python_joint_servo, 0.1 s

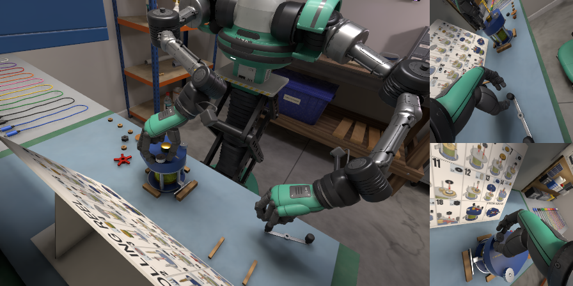R joints 84 -3 -92 62 45 -97 109, 564 49 148, 2 -2 -100, 73 -68 2, 26, tips 15 26 124, 24 67 126, 7 67 125, -10 40 63, -22 40 56. L joints 65 69 -77 79 122 -58 -77, 487 351 83, 0 -3 -100, -35 94 -3, 31, tips 15 -24 124, 24 -70 126, 6 -70 125, -10 -40 66, -22 -39 59. Torso joints 292. Base. Camera 857 358 525, -70 -38 -60, -56 82 12
right.servo_j([1.464, -0.057, -1.604, 1.089, 0.786, -1.694, 1.896])
right.gripper.move(0.026)
right.move_thumb(0.015, 0.026, 0.124)
right.move_index(0.024, 0.067, 0.126)
right.move_middle(0.007, 0.067, 0.125)
right.move_ring(-0.010, 0.040, 0.063)
right.move_little(-0.022, 0.040, 0.056)
left.servo_j([1.130, 1.201, -1.350, 1.371, 2.132, -1.020, -1.337])
left.gripper.move(0.031)
left.move_thumb(0.015, -0.024, 0.124)
left.move_index(0.024, -0.070, 0.126)
left.move_middle(0.006, -0.070, 0.125)
left.move_ring(-0.010, -0.040, 0.066)
left.move_little(-0.022, -0.039, 0.059)
torso.move(0.292)
base.move(0.000, 0.000, 0.000)

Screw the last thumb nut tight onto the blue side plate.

right.servo_j([1.485, 0.128, -1.629, 1.349, 0.757, -1.482, 1.633])
right.move_ring(-0.010, 0.040, 0.065)
right.move_little(-0.021, 0.040, 0.057)
left.servo_j([1.129, 1.200, -1.350, 1.373, 2.130, -1.018, -1.335])
left.move_thumb(0.015, -0.023, 0.124)
left.move_little(-0.021, -0.039, 0.059)
